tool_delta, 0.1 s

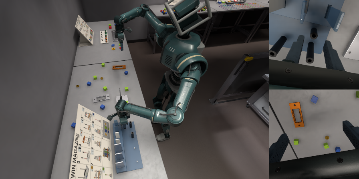R -125 592 1061, 0 100 0, 18 0 -98, 110. L -85 838 441, 1 100 0, -19 0 98, 40. Base. Camera 919, -1 74 67, 100 1 0

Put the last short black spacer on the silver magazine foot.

R500500500 L501501522 B500500500
